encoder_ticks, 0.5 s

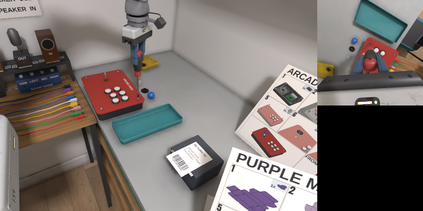R joints -26 35 92 0 53 -96, 584 252 230, 0 0 -100, -85 -53 0, 31. Torso joints 570. Base. Camera 319 -346 554, 40 66 -63, 88 -48 6
1755,2449,3091,2048,2650,953,31,570,0,0,2048

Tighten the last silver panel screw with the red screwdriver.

1756,2455,3095,2048,2636,1164,22,570,0,0,2048
